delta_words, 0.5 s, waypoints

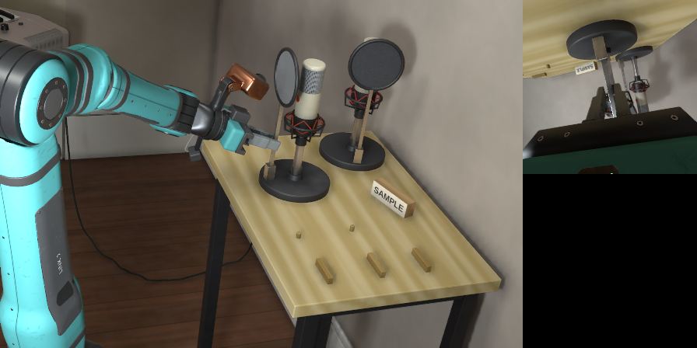R 126 839 1537, 88 36 30, -33 0 95, 17. Camera 944, 6 51 86, 99 -12 0

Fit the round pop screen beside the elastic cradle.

R up 2 tipaway 0
